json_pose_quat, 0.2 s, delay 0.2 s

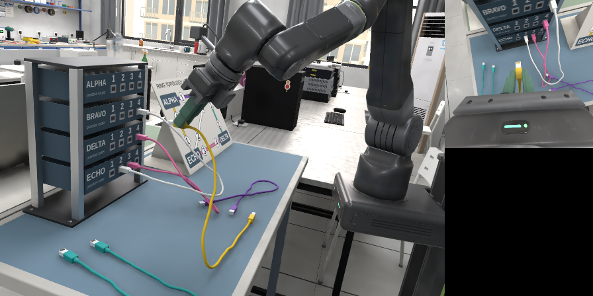R 562 382 248, 55 -18 -82, -30 -95 0, 13. Camera 374 1061 414, 15 -94 -29, -98 -18 11
{"arm": {"position": [0.562, 0.382, 0.248], "rotation": [0.048, 0.942, -0.146, 0.298], "gripper": 0.013}}

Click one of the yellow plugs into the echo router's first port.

{"arm": {"position": [0.619, 0.353, 0.173], "rotation": [0.023, 0.950, -0.083, 0.300], "gripper": 0.000}}
